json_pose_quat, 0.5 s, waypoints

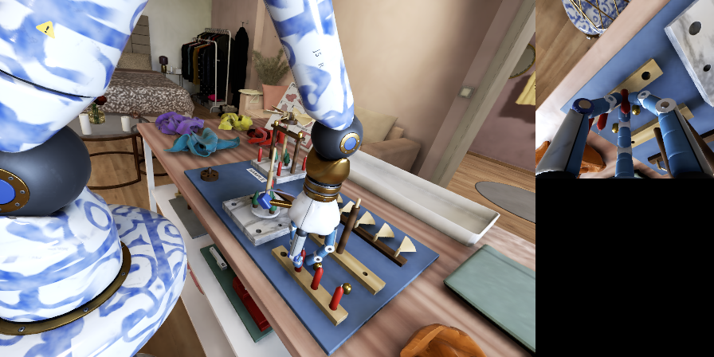R 420 -100 60, 0 0 -100, 94 35 0, 11, tips 0 -12 147, 12 7 147, -12 6 147. Base. Camera 129 -324 408, 54 70 -47, 82 -55 14
{"arm": {"position": [0.420, -0.100, 0.060], "rotation": [0.000, 0.569, 0.822, 0.001], "gripper": 0.011, "thumb": [0.000, -0.012, 0.147], "index": [0.012, 0.007, 0.147], "middle": [-0.012, 0.006, 0.147]}, "base": [0.000, 0.000, 0.000]}

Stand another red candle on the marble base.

{"arm": {"gripper": 0.000, "thumb": [0.000, 0.002, 0.139], "index": [-0.006, -0.004, 0.135], "middle": [0.007, -0.004, 0.135]}}
